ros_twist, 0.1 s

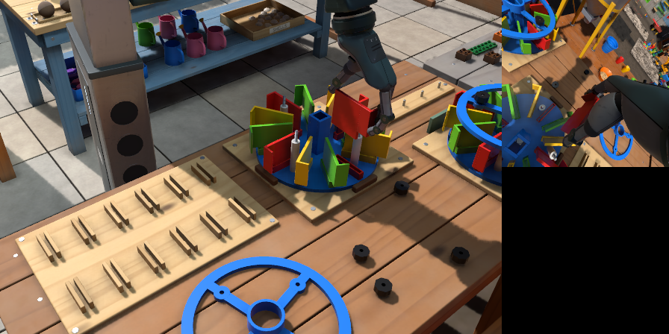R 214 -547 188, -10 27 -96, 28 -92 -29, 89, tips 16 -6 125, 20 99 126, 4 97 125. Base. Camera -265 -1157 680, 33 70 -64, 91 -42 0

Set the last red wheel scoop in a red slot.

twist: {linear: {x: 0.062, y: 0.034, z: -0.010}, angular: {x: 0.15, y: 0.03, z: 0.04}}
gripper: {position: 0.074}
thumb: {thumb_x: 0.000, thumb_y: 0.000, thumb_z: 0.000}
index: {index_x: 0.000, index_y: 0.000, index_z: 0.000}
middle: {middle_x: 0.000, middle_y: 0.000, middle_z: 0.000}
cmd_vel: {linear: {x: 0.000, y: 0.000}, angular: {z: 0.00}}
